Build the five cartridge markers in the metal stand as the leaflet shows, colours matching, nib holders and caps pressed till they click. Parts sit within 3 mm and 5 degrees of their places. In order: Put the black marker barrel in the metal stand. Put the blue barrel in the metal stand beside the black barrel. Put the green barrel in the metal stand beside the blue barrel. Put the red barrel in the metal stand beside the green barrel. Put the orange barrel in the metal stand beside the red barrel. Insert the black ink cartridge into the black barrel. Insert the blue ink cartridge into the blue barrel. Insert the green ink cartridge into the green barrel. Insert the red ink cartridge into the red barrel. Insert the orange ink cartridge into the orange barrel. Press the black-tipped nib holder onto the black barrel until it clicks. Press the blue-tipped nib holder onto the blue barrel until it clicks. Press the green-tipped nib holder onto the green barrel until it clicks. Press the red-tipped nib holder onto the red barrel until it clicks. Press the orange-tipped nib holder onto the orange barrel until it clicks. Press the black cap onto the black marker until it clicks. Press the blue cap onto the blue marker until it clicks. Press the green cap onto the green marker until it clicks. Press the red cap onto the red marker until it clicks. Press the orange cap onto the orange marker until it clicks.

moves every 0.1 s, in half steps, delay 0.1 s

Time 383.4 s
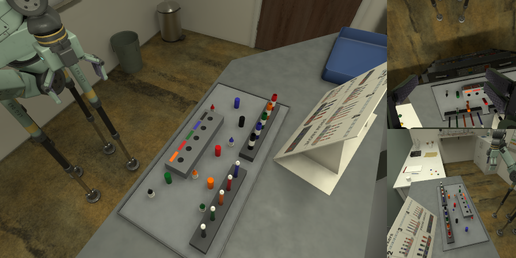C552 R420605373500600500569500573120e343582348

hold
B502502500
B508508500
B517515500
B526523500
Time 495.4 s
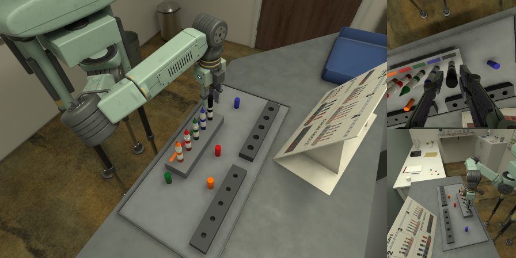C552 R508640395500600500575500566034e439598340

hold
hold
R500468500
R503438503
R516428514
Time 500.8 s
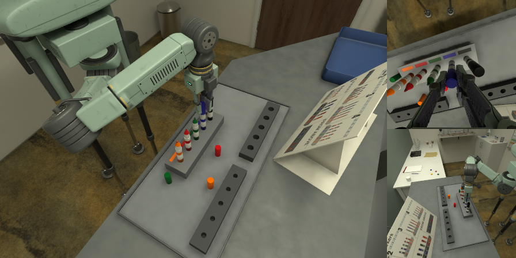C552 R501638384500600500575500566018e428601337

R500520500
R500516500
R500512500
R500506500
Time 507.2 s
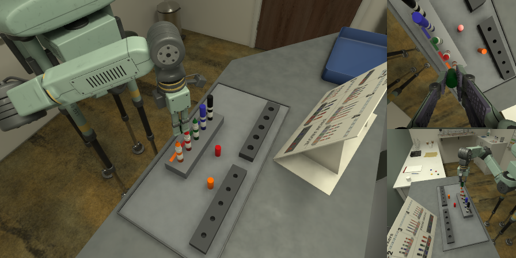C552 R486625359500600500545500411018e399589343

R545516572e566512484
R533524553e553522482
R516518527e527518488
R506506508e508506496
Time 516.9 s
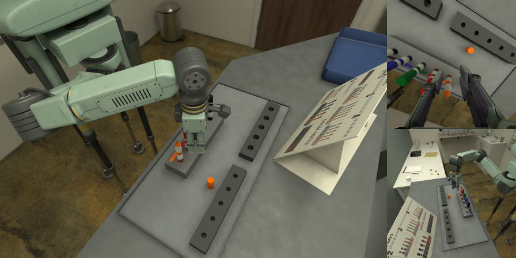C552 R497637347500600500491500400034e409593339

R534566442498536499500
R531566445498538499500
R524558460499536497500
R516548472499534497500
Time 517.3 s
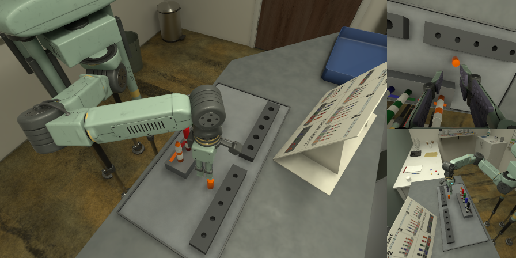C552 R504651335499600501464500407034e415600336

R506526487498522499500
R503510497
hold
R500500500
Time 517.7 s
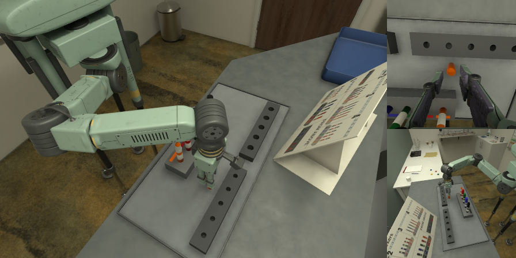C552 R506655333500600500452500412034e416602335

R500504500
R500524500
R500546500
R502550501
R502542501500500500475
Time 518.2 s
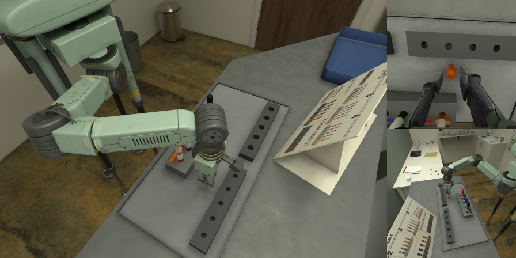C552 R506660333500600500452500412034e416604335

R501526503
hold
R498502499
hold
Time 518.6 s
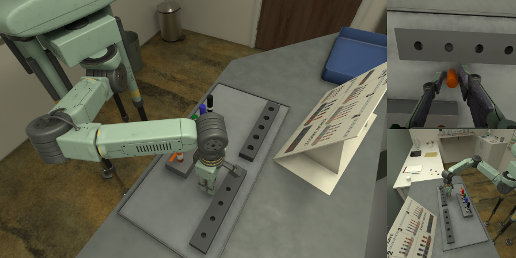C552 R506666333500600500452500412034e416607334

hold
hold
hold
hold
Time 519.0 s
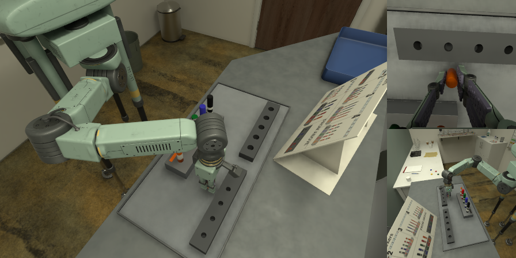C552 R506666333500600500452500412019e416607334

R497474503
R491446508
R477426518
R466422527
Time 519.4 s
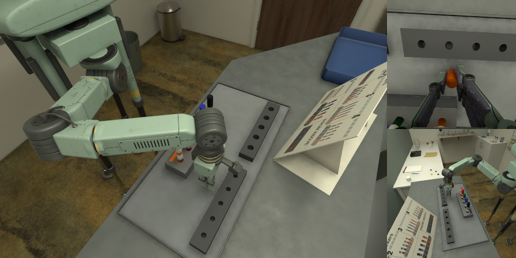C552 R505661333500600500452500412018e415604335

R457420534
R453422539
R451422540
R451424540
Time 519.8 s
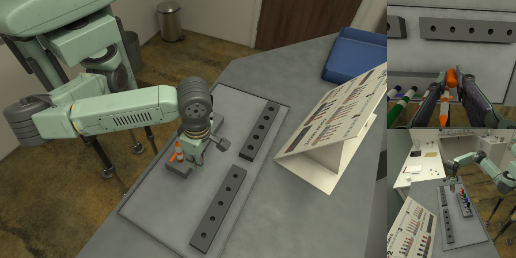C552 R496644340500600499452500412018e407595339

R451426540
R453434539
R462468532
R473502523
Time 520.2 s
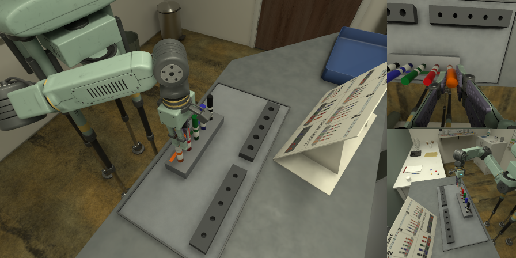C552 R486628349500600499452500412018e398588344

R485514512
hold
hold
hold
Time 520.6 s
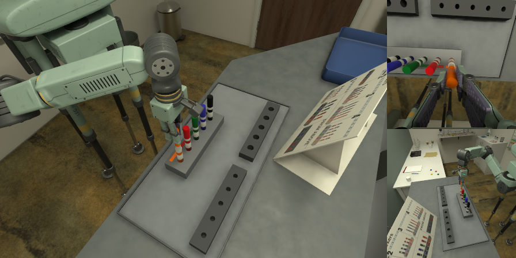C552 R482629352500600500452500412018e395589345

R500514500
R500528500
R500538500
R500538500
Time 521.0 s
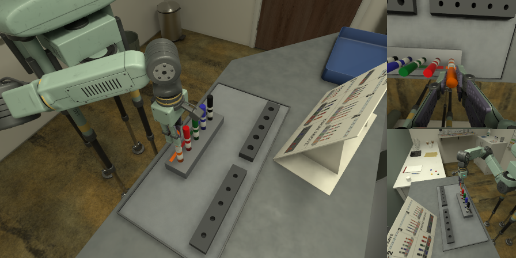C552 R482633352500600500452500412018e395590344

R500534500
R500528500
R500524500
R500520500
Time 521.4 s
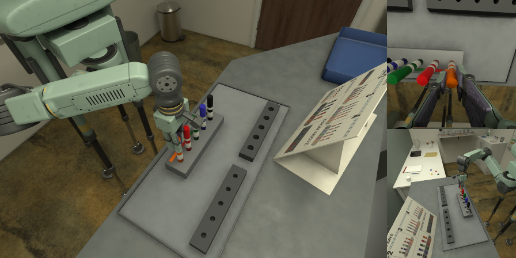C552 R482640352500600500452500412018e394593343

R500516500
R500512500
R500506500
R500502500500500500515
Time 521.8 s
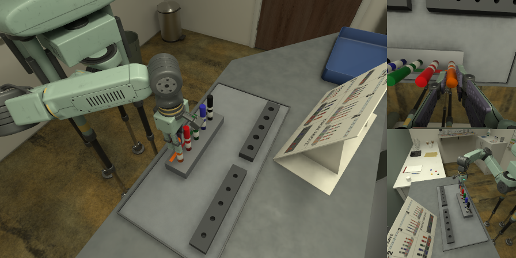C552 R482640352500600500452500412018e394593343

R500498500
hold
hold
hold
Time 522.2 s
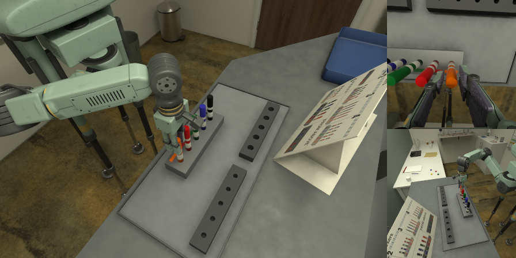C552 R482640352500600500452500412033e394593343

hold
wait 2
R495474503
R487446506500500500540
R474424515500500500540
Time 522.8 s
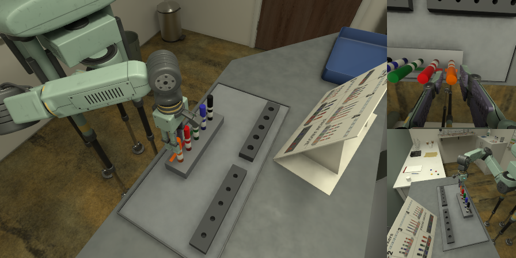C552 R482637352500600499452500412034e393592343

R463418523502500501540
R453420528502500501540e480496510
R450426530e484512499
R456438525e484506503
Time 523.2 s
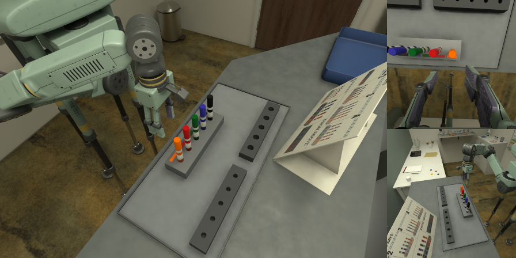C552 R473620357501600500452500412060e389588347

R465452522
R481476513
hold
R500500500
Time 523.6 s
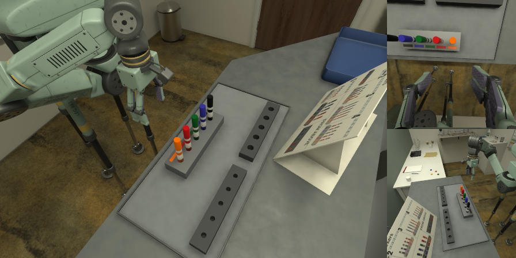C552 R467611361500600500452500412079e386588348

hold
hold
hold
hold
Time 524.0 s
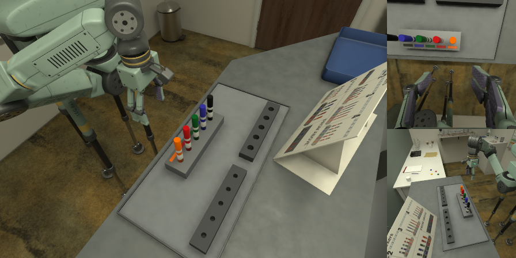C552 R467611361500600500452500412079e386588348

hold
hold
hold
hold
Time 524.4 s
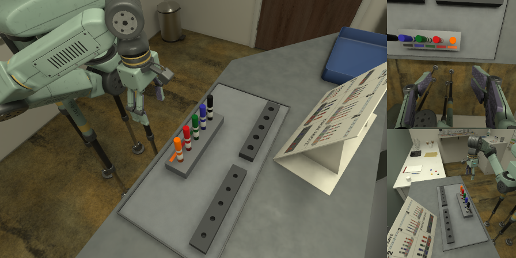C552 R467611361500600500452500412079e386588348

done
